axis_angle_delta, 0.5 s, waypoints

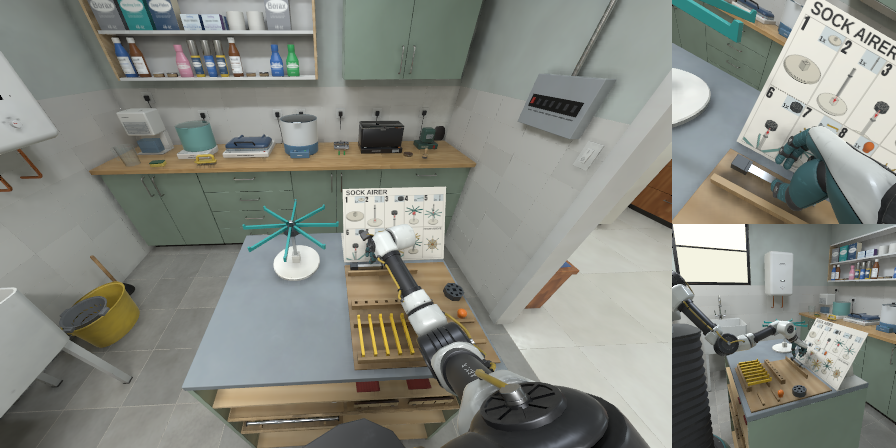R 567 -425 66, 7 19 -98, 92 -39 -1, 21, tips 15 29 124, 24 65 125, 6 65 125, -10 40 66, -22 40 59. Base. Camera 70 -43 692, 72 -34 -60, -43 -90 0

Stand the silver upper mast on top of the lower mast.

position: 0.0 -0.1 -4.2; rotation: -0.24 -0.61 -0.76 0.7; thumb: 0.0 0.0 0.0; index: 0.0 0.0 0.0; middle: 0.0 0.0 0.0; ring: 0.0 0.0 0.0; little: 0.0 0.0 -0.1
base: 0.0 0.0 0.0
